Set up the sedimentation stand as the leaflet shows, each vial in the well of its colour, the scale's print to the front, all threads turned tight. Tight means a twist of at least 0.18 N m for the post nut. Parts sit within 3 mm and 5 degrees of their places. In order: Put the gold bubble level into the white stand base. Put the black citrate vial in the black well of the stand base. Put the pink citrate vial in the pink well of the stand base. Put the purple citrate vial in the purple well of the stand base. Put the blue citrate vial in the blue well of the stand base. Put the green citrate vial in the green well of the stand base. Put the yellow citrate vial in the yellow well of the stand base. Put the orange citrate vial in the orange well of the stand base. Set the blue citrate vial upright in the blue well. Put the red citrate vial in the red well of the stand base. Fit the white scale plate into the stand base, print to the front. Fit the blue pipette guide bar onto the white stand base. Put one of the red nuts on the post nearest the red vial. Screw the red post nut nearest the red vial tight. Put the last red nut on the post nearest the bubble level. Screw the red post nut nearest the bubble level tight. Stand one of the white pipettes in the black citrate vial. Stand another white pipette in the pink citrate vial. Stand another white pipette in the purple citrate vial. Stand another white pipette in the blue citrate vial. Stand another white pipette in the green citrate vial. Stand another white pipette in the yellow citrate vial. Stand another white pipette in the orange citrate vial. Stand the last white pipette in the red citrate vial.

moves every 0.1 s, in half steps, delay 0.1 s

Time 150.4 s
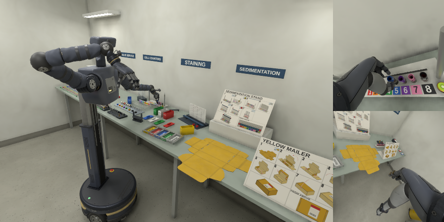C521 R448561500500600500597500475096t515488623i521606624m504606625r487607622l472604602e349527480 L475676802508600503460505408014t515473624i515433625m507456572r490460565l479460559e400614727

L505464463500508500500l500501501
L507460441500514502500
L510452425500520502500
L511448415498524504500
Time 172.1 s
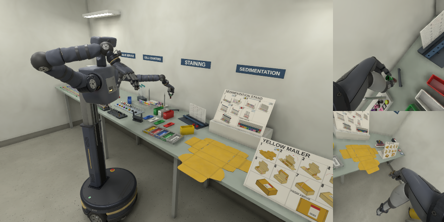C521 R447561501500600500597500474096t515488623i521606624m504606625r487607622l472604602e348527482 L515641743500600500410500457004t516467625i516442625m507455563r490457556l478458551e413595736

L471496516500494500500
L448498528500488500500
L431500542500482500500
L420508551500478500500
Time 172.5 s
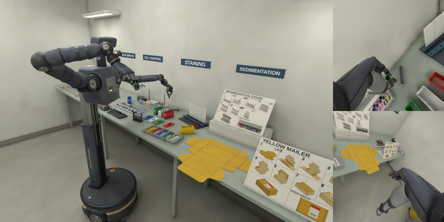C521 R447561501500600500597500474096t515488623i521606624m504606625r487607622l472604602e348527482 L507641748500600500413500451004t516467625i516442625m507455563r490457556l478458551e404602734

L419514557500474500500
L423520561500470502500e445526487
L427524564500470502500e453518488
L434528570500468502500e461516487
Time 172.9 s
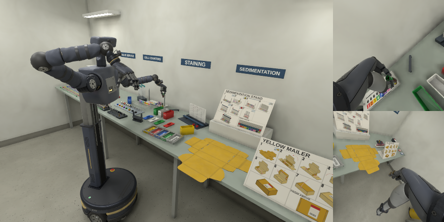C521 R447560501500600500597500474096t515488623i521606624m504606625r487607622l472604602e348527482 L490644760500600500424500435004t516467625i516442625m507455563r490457556l478458551e392609731

L438530576500468500500e473516488
L447532583502468500500e485510493
L457532586502470500500
L467532589500472500500
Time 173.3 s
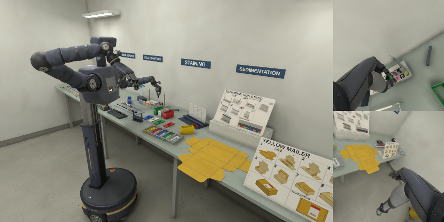C521 R447561501500600500597500474096t515488623i521606624m504606625r487607622l472604602e348527482 L478650777500600500442500419004t516467625i516442625m507455563r490457556l478458551e388611729

L474534593500474502500
L480538592500478502500
L485544588502482500500
L490560571
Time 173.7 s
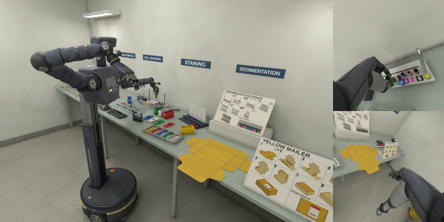C521 R447561501500600500597500474096t515488623i521606624m504606625r487607622l472604602e348527482 L472658796499600499457499410004t516467625i516442625m507455563r490457556l478458551e395610731

L494570551
L498564526
L501548510
L500528502
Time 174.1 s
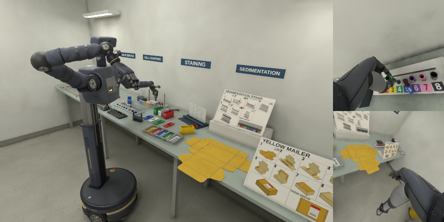C521 R447560501500600500597500474096t515488623i521606624m504606625r487607622l472604602e348527482 L471672806500600499460499409004t516467625i516442625m507455563r490457556l478458551e402612730

L500510500
L502502498
hold
L500500500
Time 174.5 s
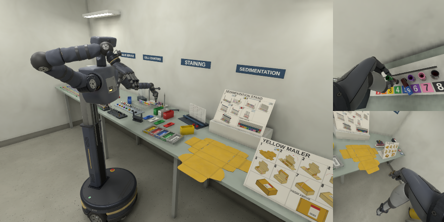C521 R447561501500600500597500474096t515488623i521606624m504606625r487607622l472604602e348527482 L471675806500600500459500409004t516467625i516442625m507455563r490457556l478458551e403612729

hold
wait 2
L498504498500500496500
L498510498497500492500
L496518498497500492500
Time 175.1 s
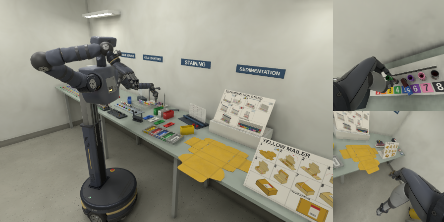C521 R447561501500600500597500474096t515488623i521606624m504606625r487607622l472604602e348527482 L470675806501600500459500409004t516467625i516442625m507455563r490457556l478458551e402613729

L498522500499500494500
L498526500
L500522500500500498500
L500514500
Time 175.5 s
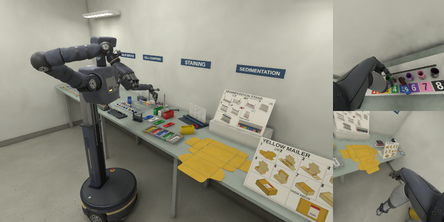C521 R447560501500600500597500474096t515488623i521606624m504606625r487607622l472604602e348527482 L470680806505600499460501409004t516467625i516442625m507455563r490457556l478458551e403615727

hold
hold
hold
Lt501490497i501508497
